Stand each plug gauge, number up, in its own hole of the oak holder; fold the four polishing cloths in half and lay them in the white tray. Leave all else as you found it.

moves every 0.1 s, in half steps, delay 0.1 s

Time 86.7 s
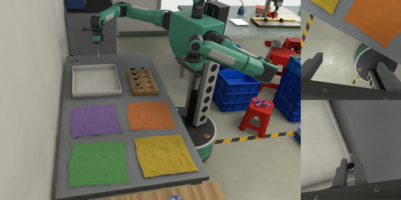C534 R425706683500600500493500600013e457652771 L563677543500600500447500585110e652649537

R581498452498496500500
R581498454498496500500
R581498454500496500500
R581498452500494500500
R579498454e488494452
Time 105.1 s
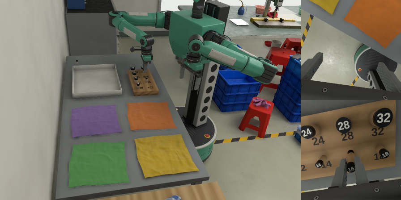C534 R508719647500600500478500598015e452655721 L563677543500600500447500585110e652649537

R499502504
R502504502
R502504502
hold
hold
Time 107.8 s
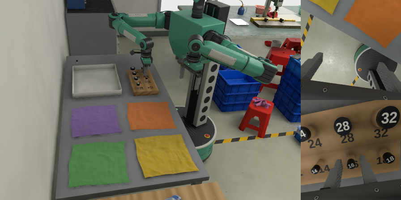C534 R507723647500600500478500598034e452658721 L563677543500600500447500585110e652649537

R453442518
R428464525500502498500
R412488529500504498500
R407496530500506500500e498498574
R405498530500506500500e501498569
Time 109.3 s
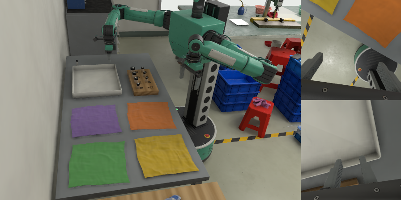C534 R443713667501600500490500599034e453654759 L563677543500600500447500585110e652649537

R406500528e500494500
R406498528500504502497
R407498530500506502497
R407498530500506500500
R408498528500506500500
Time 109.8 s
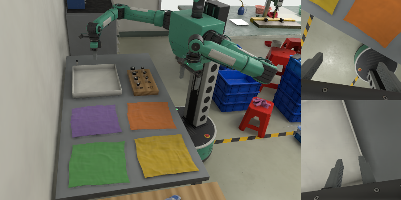C534 R418713674501600500494500600031e453654760 L563677543500600500447500585110e652649537

R408500528500506502500
R408502528
R414506527500504502500
R427516521
R446518515
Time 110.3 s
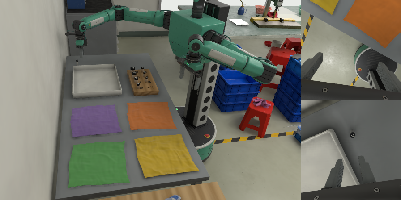C534 R394714681501600499499501600031e452655754 L563677543500600500447500585110e652649537

R464514511
R481506508
hold
hold
hold
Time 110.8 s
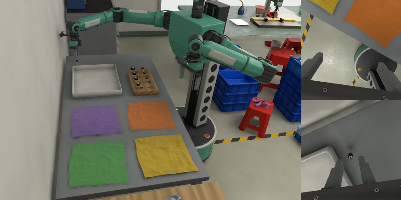C534 R385717684501600499499501600031e451657749 L563677543500600500447500585110e652649537

hold
hold
R502498500
R502498498
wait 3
R501506504
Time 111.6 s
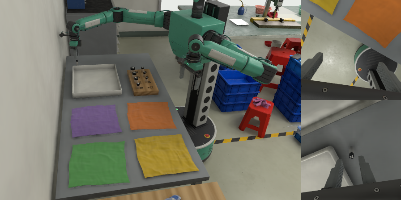C534 R385717683500600500499500600031e451657749 L563677543500600500447500585110e652649537

R499516504502500500500
R499530504
R500538502
R500538502
R500532502
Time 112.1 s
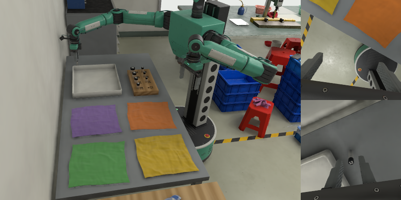C534 R384724684500600501499499600031e451659748 L563677543500600500447500585110e652649537

R502522502
R502512502
R502504502
hold
R502500500500498500494
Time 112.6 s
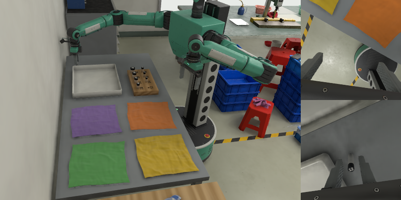C534 R384729684500600501499499600031e451662748 L563677543500600500447500585110e652649537

hold
R502498502500500500494
hold
R502498502500500500494
hold
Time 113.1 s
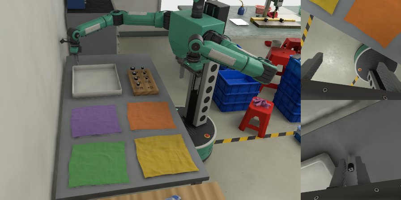C534 R384729684500600501499499600013e451662748 L563677543500600500447500585110e652649537

R502498500500500500496
hold
R502498502500500500497
hold
R502498502500500502497
R502498500500500502497
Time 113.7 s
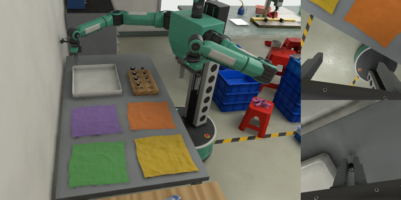C534 R384729684501600501499499600011e451662748 L563677543500600500447500585110e652649537

R502498500500500500497
R500498502498500500497
R500498502498500500497
R502498502500500500497
R502496500500500500497
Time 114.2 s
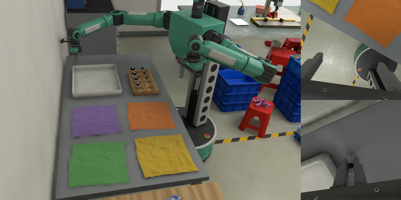C534 R384729684500600500499500600011e451662748 L563677543500600500447500585110e652649537

R502480502500500500497
R502460502500500500497
R502436502500500500497
R504416501500500500497
R513412496500500500497
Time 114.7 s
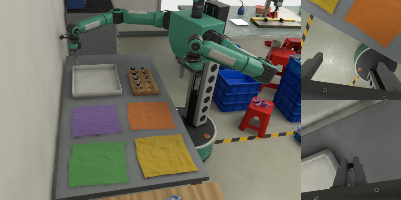C534 R384720684500600500499500600011e451659748 L563677543500600500447500585110e652649537

R526422489500500500497
R547448478500500500497e501472506
R569476465500498500497
R582492458500496500497
R584496458500496500497
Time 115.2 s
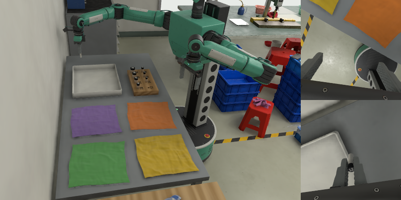C534 R395706678500600500498500600011e452651752 L563677543500600500447500585110e652650537

R582500460500496500497
R582500458500496498497
R582500458500496498497
R584498456498496500497
R582498458498496500497
